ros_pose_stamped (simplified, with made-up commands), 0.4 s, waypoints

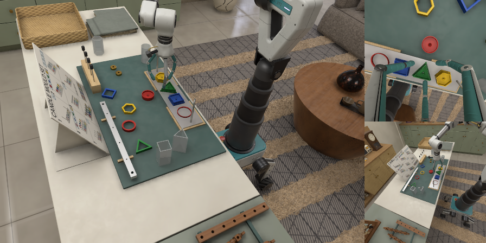R 459 -164 866, 0 0 -100, -25 -97 0, 68, tips 0 -40 199, 35 20 200, -35 20 199. Base. Camera 893 729 1664, -37 -58 -73, -89 44 10
pose: {position: {x: 0.4592, y: -0.1641, z: 0.8661}, orientation: {x: -0.992, y: 0.125, z: 0.000, w: 0.002}}
gripper: {position: 0.0678}
thumb: {thumb_x: 0.0000, thumb_y: -0.0403, thumb_z: 0.1995}
index: {index_x: 0.0350, index_y: 0.0200, index_z: 0.1996}
middle: {middle_x: -0.0351, middle_y: 0.0199, middle_z: 0.1992}
base: {forward: 0.0000, left: 0.0000, turn_left: 0.000}

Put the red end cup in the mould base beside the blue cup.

pose: {position: {x: 0.5148, y: -0.1614, z: 0.8565}, orientation: {x: -0.999, y: -0.042, z: -0.002, w: 0.000}}
gripper: {position: 0.0684}
thumb: {thumb_x: 0.0000, thumb_y: -0.0405, thumb_z: 0.1995}
index: {index_x: 0.0353, index_y: 0.0200, index_z: 0.1997}
middle: {middle_x: -0.0355, middle_y: 0.0200, middle_z: 0.1992}
